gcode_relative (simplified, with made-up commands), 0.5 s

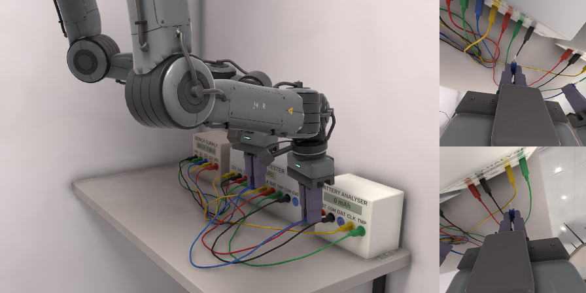R 410 -177 94, 10 -1 -100, -14 -99 0, 10. L 397 -1 116, 9 3 -100, 30 -95 0, 10. Base. Camera -226 -906 476, 49 84 -25, 87 -50 1

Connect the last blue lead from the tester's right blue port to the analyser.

T1 G91 G1 X41.1 Y4.7 Z-23.1 A-0.3 B0.1 C10.1 S0.1
T2 G91 G1 X44.4 Y-26.7 Z-43.7 A0.1 B0.1 C-12.4 S0.0
